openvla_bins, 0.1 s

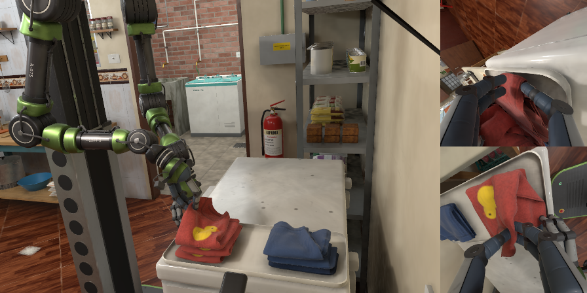R -84 174 1021, 37 89 28, -80 15 58, 0, tips 0 -10 146, 12 5 148, -12 6 147. L -108 245 1103, -4 88 -46, 70 36 62, 23, tips 0 21 145, 12 -20 146, -12 -20 147. Base. Camera 598, -9 -95 -30

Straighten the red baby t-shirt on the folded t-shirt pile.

128 128 128 128 128 128 0 128 128 128 128 128 128 128 128 128 127 128 127 128 128 128 49 128 128 128 128 128 128 128 128 128 128 128 128
